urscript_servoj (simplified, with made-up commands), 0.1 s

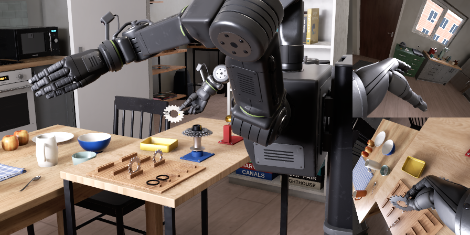R joints 119 90 -122 101 102 -44 105, 528 -411 184, 52 78 -35, 37 -57 -73, 0, tips 12 35 104, 21 42 105, 3 44 105, -8 35 47, -18 35 43. L joints 18 133 0 133 63 -71 169, 450 405 425, 89 4 -45, 4 -100 0, 81, tips 13 10 103, 18 -89 104, 3 -89 105, -11 -90 102, -24 -88 86. Torso joints 694. Base. Camera -186 1182 567, 41 -88 -23, -91 -41 -3
right: servoj([2.0718, 1.5700, -2.1207, 1.7676, 1.7723, -0.7763, 1.8311])
right: rq_move(255)
right: set_thumb([0.012, 0.035, 0.104])
right: set_index([0.021, 0.042, 0.105])
right: set_middle([0.003, 0.044, 0.105])
right: set_ring([-0.008, 0.035, 0.047])
right: set_little([-0.018, 0.035, 0.043])
left: servoj([0.3222, 2.3209, 0.0078, 2.3287, 1.0984, -1.2334, 2.9569])
left: rq_move(0)
left: set_thumb([0.013, 0.010, 0.103])
left: set_index([0.018, -0.089, 0.104])
left: set_middle([0.003, -0.089, 0.105])
left: set_ring([-0.011, -0.090, 0.102])
left: set_little([-0.024, -0.088, 0.086])
set_torso([0.694])
set_base([0.000, 0.000, 0.0000])

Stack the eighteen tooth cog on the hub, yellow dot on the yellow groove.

right: servoj([2.0678, 1.6587, -2.0924, 1.8095, 1.7529, -0.8626, 2.0804])
right: set_thumb([0.018, 0.065, 0.087])
right: set_index([0.015, 0.025, 0.096])
right: set_middle([0.004, 0.031, 0.097])
right: set_ring([-0.009, 0.036, 0.047])
